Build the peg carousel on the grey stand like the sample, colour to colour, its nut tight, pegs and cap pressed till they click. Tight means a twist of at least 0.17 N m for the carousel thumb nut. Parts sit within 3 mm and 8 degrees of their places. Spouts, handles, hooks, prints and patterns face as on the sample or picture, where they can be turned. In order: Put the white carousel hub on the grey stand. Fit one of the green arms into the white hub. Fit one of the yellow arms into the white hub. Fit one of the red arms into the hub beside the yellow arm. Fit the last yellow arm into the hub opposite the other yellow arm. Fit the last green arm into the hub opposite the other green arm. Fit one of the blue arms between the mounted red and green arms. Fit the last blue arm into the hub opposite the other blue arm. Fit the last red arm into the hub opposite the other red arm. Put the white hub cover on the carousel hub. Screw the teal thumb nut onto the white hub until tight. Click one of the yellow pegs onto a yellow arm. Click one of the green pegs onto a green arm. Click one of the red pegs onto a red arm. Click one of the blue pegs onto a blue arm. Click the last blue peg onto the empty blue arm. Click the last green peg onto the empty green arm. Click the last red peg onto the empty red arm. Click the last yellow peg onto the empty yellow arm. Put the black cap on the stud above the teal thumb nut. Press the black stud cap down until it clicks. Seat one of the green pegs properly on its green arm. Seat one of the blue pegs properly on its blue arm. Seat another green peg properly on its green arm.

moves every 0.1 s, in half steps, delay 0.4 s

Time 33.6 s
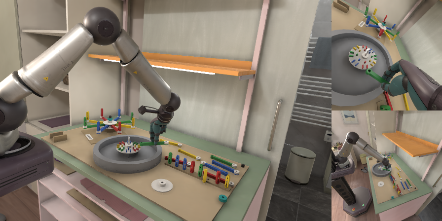C515 R495594473501600499462501592006t515535624i523557625m506556626r490543556l478542551e455484406

R475518532502476501500
R490512512
hold
R497500500500500500500
hold
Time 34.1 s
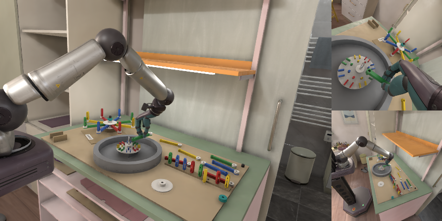C515 R480596495501600499421501561006t515535624i523557625m506556626r490543556l478542551e457495423

R498498499
hold
hold
hold
hold
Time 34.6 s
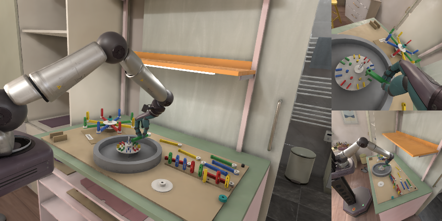C515 R479598496500600500419501559006t515535624i523557625m506556626r490543556l478542551e457497425

R501498498
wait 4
R501504498502498501500
R503508497503496503500
R503510497
R503510497
R500510497
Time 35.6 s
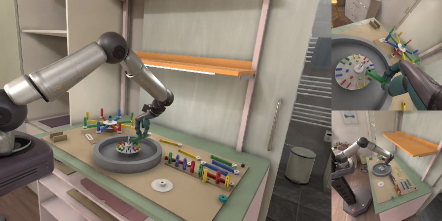C515 R479598496500600500419501559006t515535624i523557625m506556626r490543556l478542551e457497425

R498514499
R498516499
R498516499
hold
hold
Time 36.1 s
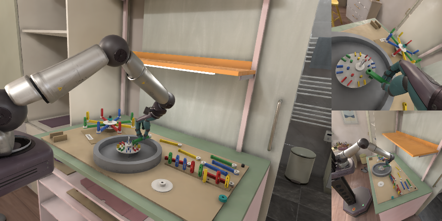C515 R480600496499600501418499558006t515535624i523557625m506556626r490543556l478542551e459500425

hold
Rt500512496i499494498m500494497
Rt500504499i500498499m500498499
Rt500499500i500501500m500501500
Rt500497500i500503500m500503500
Rt500495500i500505500m500505500
